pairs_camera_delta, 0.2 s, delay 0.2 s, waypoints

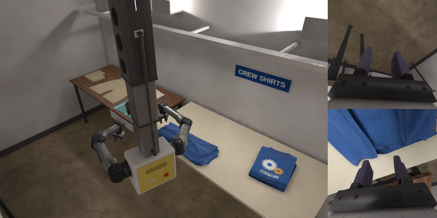R -6 120 2389, 3 85 53, -88 27 -39, 47. L -429 287 2259, -16 77 61, -94 -31 15, 44. Base. Camera 1529, -7 -83 -55

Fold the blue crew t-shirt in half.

R: position x=+2 y=-1 z=+1 rotation rx=-0.1 ry=-1.7 rz=-1.1 | L: position x=+0 y=+0 z=+0 rotation rx=-0.1 ry=+0.2 rz=+0.2 | base forward=+0 left=+0 turn_left=+0.0
